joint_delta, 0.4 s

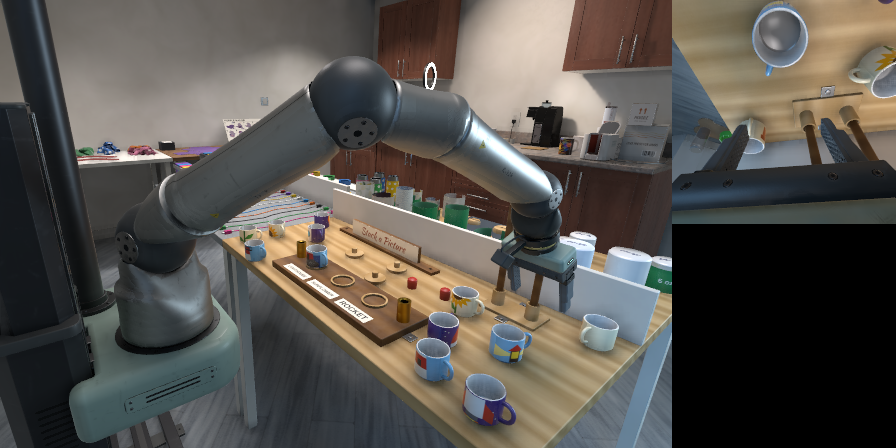R joints 62 54 49 82 -40 42 -6, 631 -331 112, 38 -1 -92, 3 100 1, 84. Torso joints 497. Base. Camera -58 -618 455, 56 77 -31, 81 -58 1

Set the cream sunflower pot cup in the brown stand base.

R378620438225503541534500
